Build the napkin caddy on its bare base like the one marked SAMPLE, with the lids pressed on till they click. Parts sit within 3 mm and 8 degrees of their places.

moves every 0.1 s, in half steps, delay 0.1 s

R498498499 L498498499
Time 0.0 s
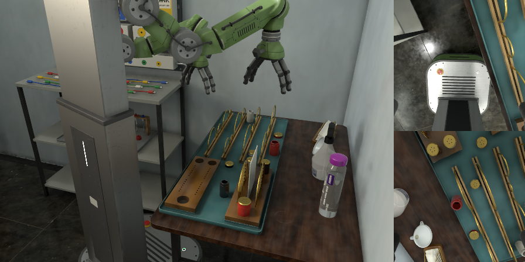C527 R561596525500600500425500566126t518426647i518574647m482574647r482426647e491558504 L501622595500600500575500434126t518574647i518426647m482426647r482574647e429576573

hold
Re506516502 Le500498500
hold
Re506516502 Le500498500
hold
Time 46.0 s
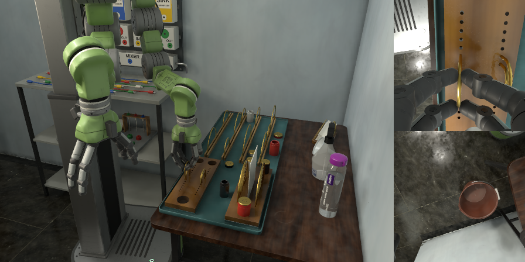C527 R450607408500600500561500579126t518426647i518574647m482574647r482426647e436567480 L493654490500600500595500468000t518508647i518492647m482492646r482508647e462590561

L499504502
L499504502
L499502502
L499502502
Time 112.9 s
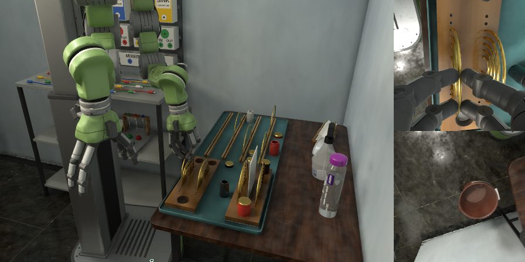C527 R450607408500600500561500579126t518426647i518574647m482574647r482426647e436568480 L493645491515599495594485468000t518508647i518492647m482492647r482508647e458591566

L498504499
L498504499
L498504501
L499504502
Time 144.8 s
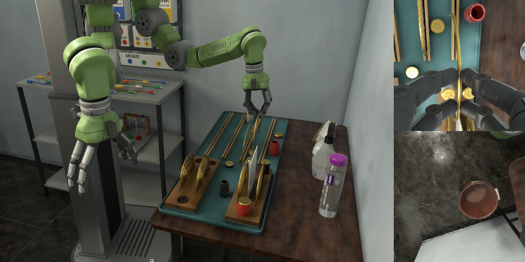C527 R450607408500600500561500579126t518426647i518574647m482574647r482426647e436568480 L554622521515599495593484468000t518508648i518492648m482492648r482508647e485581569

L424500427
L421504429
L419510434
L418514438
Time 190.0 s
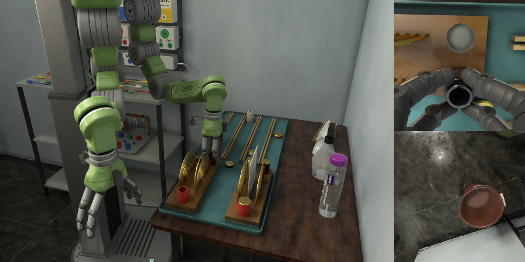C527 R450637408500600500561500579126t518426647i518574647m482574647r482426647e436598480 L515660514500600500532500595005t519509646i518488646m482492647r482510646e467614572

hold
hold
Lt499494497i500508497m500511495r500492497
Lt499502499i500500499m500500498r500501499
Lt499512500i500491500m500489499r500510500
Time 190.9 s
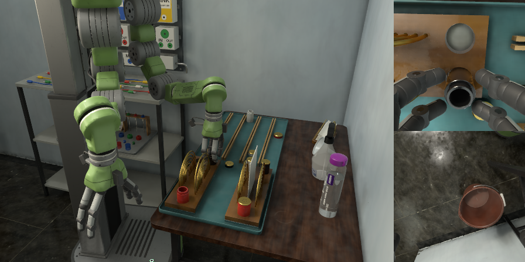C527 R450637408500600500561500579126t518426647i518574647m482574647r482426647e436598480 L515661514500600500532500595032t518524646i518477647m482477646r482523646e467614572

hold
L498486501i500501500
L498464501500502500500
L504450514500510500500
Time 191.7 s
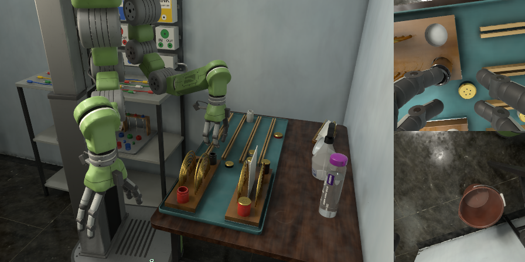C527 R450637408500600501561500579126t518426647i518574647m482574647r482426647e436598480 L519648523500600499548501588032t519524646i518476647m482476646r482524646e467609574

L539484587501536498500
L539490587502536499500
L541492585502536501500
L541494585502536501500
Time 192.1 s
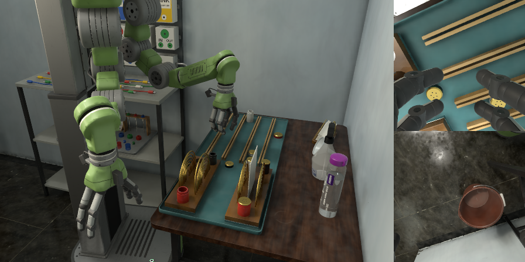C527 R450637408500600501561500579126t518426647i518574647m482574647r482426647e436598480 L528645541500600499570501572032t519524646i518476647m482476646r482524646e466606581

L539498587502536499500
L538500589501534498500
L538502589501534498500
L539504587502536499500
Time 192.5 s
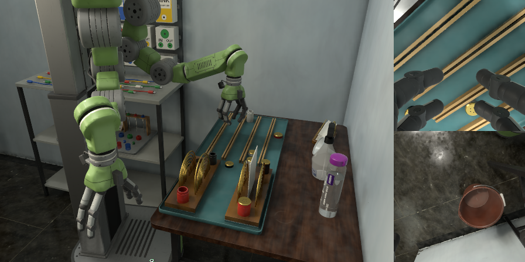C527 R450637408500600501561500579126t518426647i518574647m482574647r482426647e436598480 L537644560500600499586501551032t519524646i518476647m482476646r482524646e467603586

L540504585502536499500
L541504585501536498500
L540508585501536498500
L539510587501536498500
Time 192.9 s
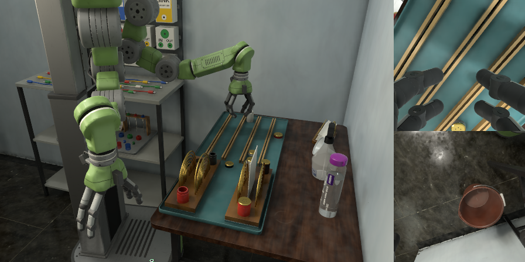C527 R450637408500600500561500579126t518426647i518574647m482574647r482426647e436598480 L546646579500600499597500525032t519524646i518476647m482476646r482524646e471601590

L539510587502536499500
L538510584502536499500
L538514584501534498500e534482525
L538518584500534500500
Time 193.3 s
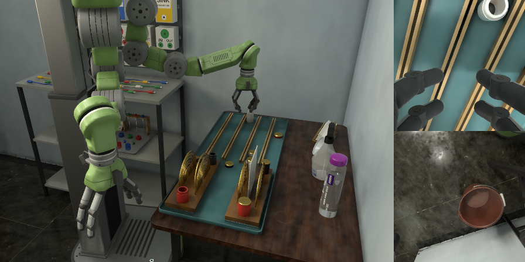C527 R450637408500600500561500579126t518426647i518574647m482574647r482426647e436598480 L555648598500600500600500498032t519524646i518476647m482476646r482524646e478599594

L538520584501536498500
L535526573501532498500
L525530555501526498500
L515524534501518498500
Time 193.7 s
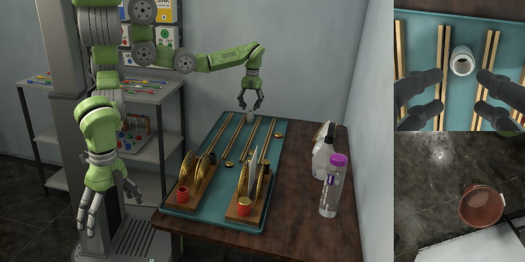C527 R450637408500600500561500579126t518426647i518574647m482574647r482426647e436597480 L563654615499600499596501473032t519524646i518476647m482476646r482524646e487596601

L504510514
L499500502502502499500
hold
hold
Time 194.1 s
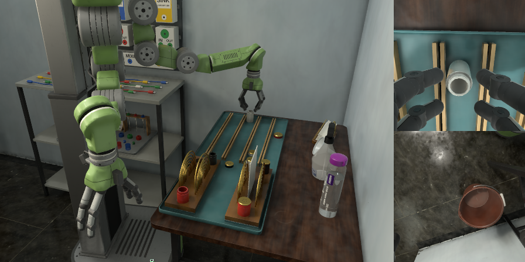C527 R450637408500600500561500579126t518426647i518574647m482574647r482426647e436597480 L564656618499600500595500468032t519524646i518476647m482476646r482524646e489596603

hold
hold
L499500498
hold
hold
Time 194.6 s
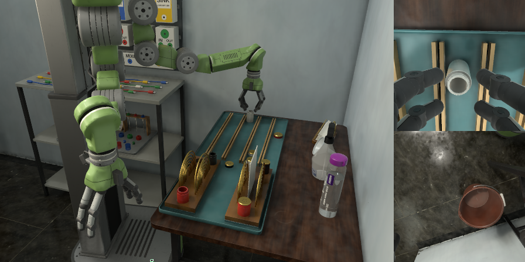C527 R450637408500600500561500579126t518426647i518574647m482574647r482426647e436597480 L564656617500600500595500468032t519524646i518476647m482476646r482524646e489596602

hold
L498504501
L498512501
L498518501
L498522501
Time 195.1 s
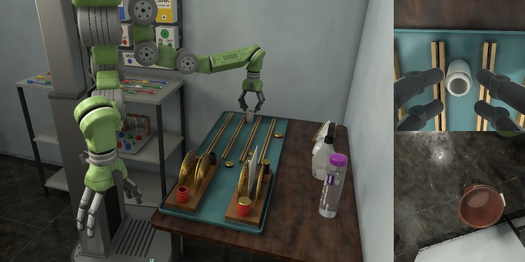C527 R450637408500600500561500579126t518426647i518574647m482574647r482426647e436597480 L564658617500600500595500468032t519524646i518476647m482476646r482524646e489596602

L498520501
L498516501
hold
hold
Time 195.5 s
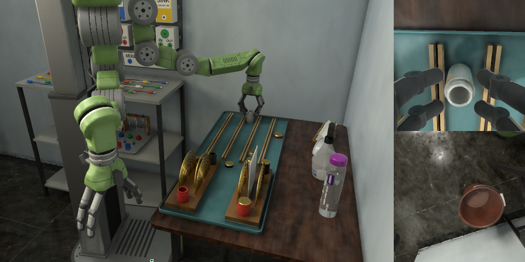C527 R450637408500600500561500579126t518426647i518574647m482574647r482426647e436597480 L564662617499600500595501468032t519524646i518476647m482476646r482524646e488598602

hold
L498500499
Lt500498500i500503500m500502500r500498500
Lt500496500i500505500m500505500r500496500
Lt500496500i500505500r500496500
Lt500496500i500505500m500505500r500496500
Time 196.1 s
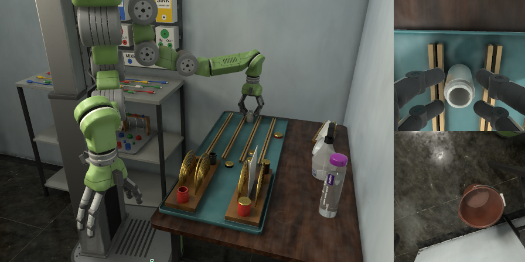C527 R450637408500600500561500579126t518426647i518574647m482574647r482426647e436597480 L564663617500600500595500468028t519522646i518478647m482477646r482523646e488598602

Lt500496500i500505500m500505500r500496500
Lt500496500i500505500m500505500r500496500
Lt500496500i500505500m500505500r500496500
Lt500496500i500505500m500505500r500496500
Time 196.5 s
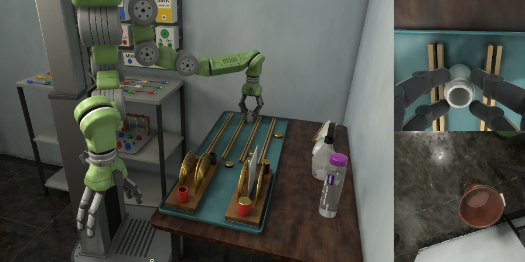C527 R450637408500600500561500579126t518426647i518574647m482574647r482426647e436597480 L564663617500600500595500468017t519517646i518484647m482483646r482518646e488598602

Lt500496500i500505500m500505500r500496500
Lt500496500i500506500m500505500r500496500
Lt500501500i500501500m500500499r500496500
Lt500498499i500505498m500504498r500497499
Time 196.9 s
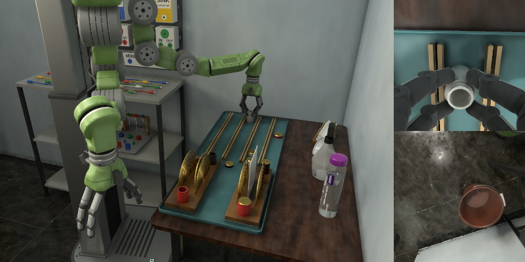C527 R450637408500600500561500579126t518426647i518574647m482574647r482426647e436597480 L564662617500600500595500468010t519514647i518488647m482488647r482515647e488598602

Lt500494497i500509495m500509496r500492496
Lt500492497i500511495m500511496r500491496
L499494502t500494498i500508497m500508497r500493497
L500476500
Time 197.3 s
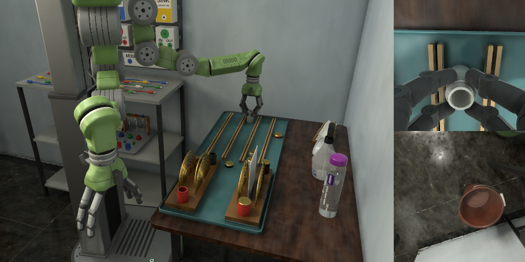C527 R450637408500600500561500579126t518426647i518574647m482574647r482426647e436597480 L564663617500600500595500468006t519512646i518490646m482489646r482513646e488598602

L495458496
L483458478
L471466456
L457472433i500508497m500508497r500492497
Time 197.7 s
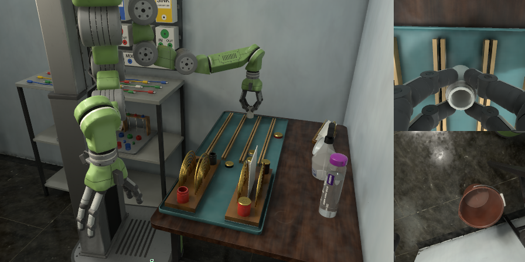C527 R450637408500600500561500579126t518426647i518574647m482574647r482426647e436597480 L563656615500600500595500468005t519512646i518491646m482489646r482513646e487597601

L447478418t499495498i500509496m500509497r500491497
L445484413t499494498i500510496m500510496r500490496
L445486413m500510496
L443490412
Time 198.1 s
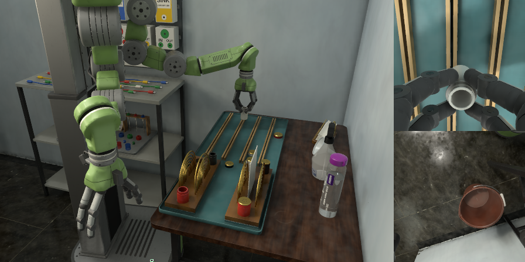C527 R450637408500600500561500579126t518426647i518574647m482574647r482426647e436597480 L552651598500600500595500468004t519512646i518491646m482490646r482513646e476598595

L443492410
L443494410
L443496410
L443496410
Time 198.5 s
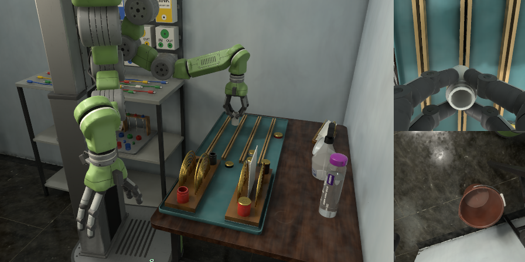C527 R450637408500600500561500579126t518426647i518574647m482574647r482426647e436597480 L540649578500600501595500468004t519511646i518491646m482490646r482513646e465599591

L441498410
L443498412
L443500412
Re500502500 L443502410e488502490
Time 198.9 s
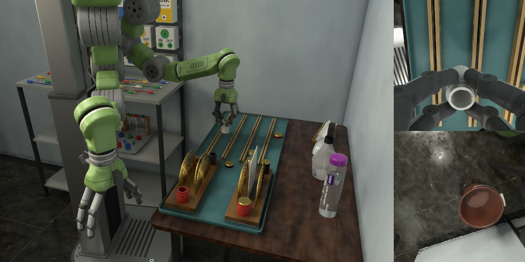C527 R450637408500600500561500579126t518426647i518574647m482574647r482426647e436597480 L528648559500600501595500468004t519511646i518491646m482490646r482513646e459601589

L443504410e493504488
L443504410e498508485
L443506410e502508480
L443512410
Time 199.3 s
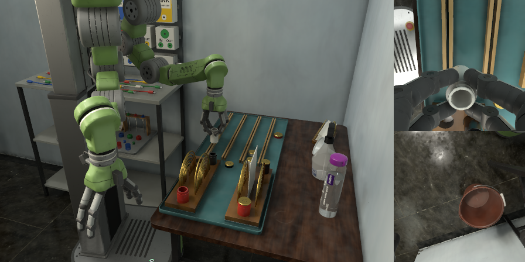C527 R450638408500600500561500579126t518426647i518574647m482574647r482426647e436598480 L516649539500600501595500468004t519511646i518491646m482490646r482513646e457602586

L446516415
L459520434
L471524456
L483516478
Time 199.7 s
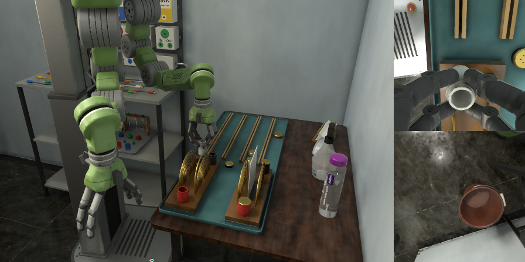C527 R450638408500600500561500579126t518426647i518574647m482574647r482426647e436598480 L505652521500600501595500468004t519511646i518491646m482490646r482513646e458604580

hold
L500500500t500495498i500508497m500508497r500492497
L499500502t500497499i500506498m500506498r500494498
hold
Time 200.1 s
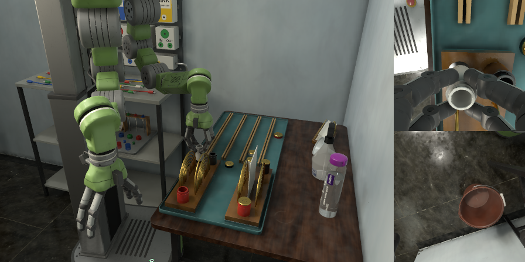C527 R450637408500600500561500579126t518426647i518574647m482574647r482426647e436598480 L503655518500600500595500468004t519511646i518491646m482490646r482513646e459605579

Li500506497
Lt499496498
L499498504
hold
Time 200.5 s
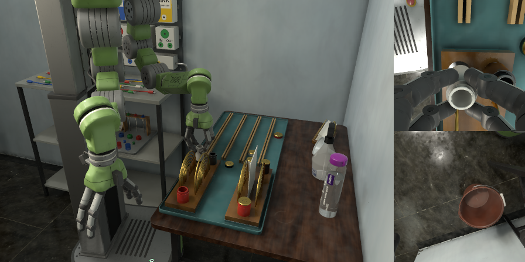C527 R450638408500600501561500579126t518426647i518574647m482574647r482426647e436598480 L503655518500600500595500468005t519512646i518491646m482490646r482513646e459605579

hold
hold
L499498504496500499500
L496500505494500498500
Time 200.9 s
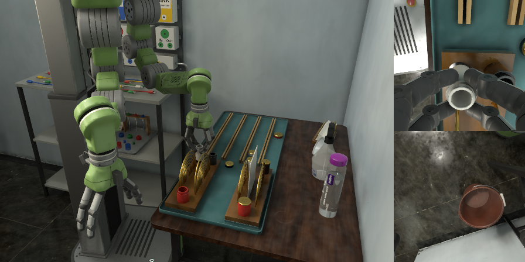C527 R450637408500600500561500579126t518426647i518574647m482574647r482426647e436598480 L503655518500600500595500468005t519512646i518491646m482490646r482513646e458605579

L496504505
L497508503
L499510502
L499510502
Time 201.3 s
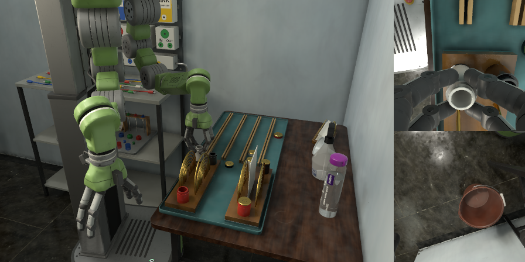C527 R450637408500600500561500579126t518426647i518574647m482574647r482426647e436598480 L503656519500600498595499468005t519512646i518491646m482490646r482513646e457607581

L499514502
L498516501
L499514502
L499512502
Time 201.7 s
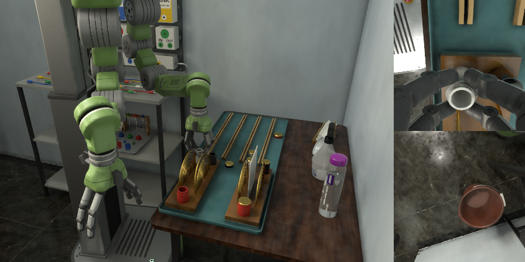C527 R450637408500600500561500579126t518426647i518574647m482574647r482426647e436598480 L503659518500600498595499468005t519512646i518491646m482490646r482513646e457608581

hold
hold
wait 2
Lt499500499i500501498m500502498r500497498
Lt499506500i500493500m500494500r500504500
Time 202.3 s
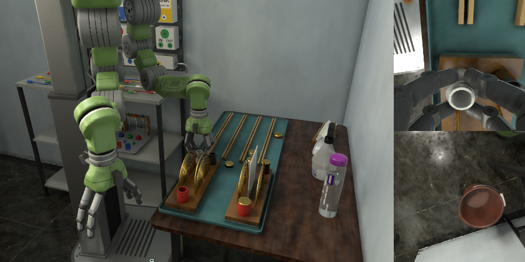C527 R450637408500600500561500579126t518426647i518574647m482574647r482426647e436598480 L503661518500600498595499468005t519512646i518491646m482490646r482513646e457609581

Lt500510501i500487501m500488501r500509501
Lt500510501i500487502m500488501r500509501
Lt500507501i500491501r500508501
Lt500503500m500497500r500503500
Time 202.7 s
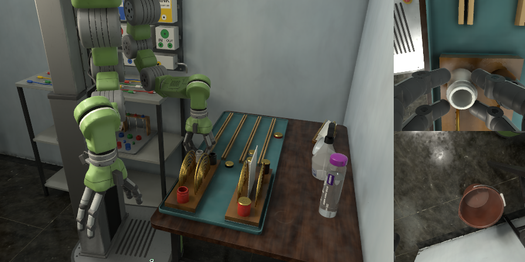C527 R450637408500600500561500579126t518426647i518574647m482574647r482426647e436598480 L503661518500600498595499468023t519520646i518481646m482481647r482520647e457609581

Li500499500
Lt500499500
L499490502
L499480502
